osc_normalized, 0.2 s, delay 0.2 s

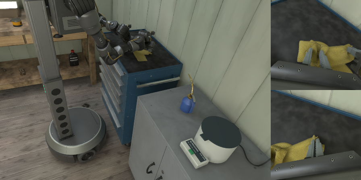R 641 -141 619, 56 24 -79, 48 -87 8, 3. L 539 -25 638, 61 27 -75, 40 -92 0, 24. Base. Camera -245 -1199 1343, 46 61 -64, 84 -53 9

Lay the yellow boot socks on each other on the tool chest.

[0.000, 0.000, 0.000, 0.000, 0.000, 0.000, 0.99, 0.033, -0.071, 0.052, 0.000, 0.000, 0.000, 0.55, 0.000, 0.000, 0.000]
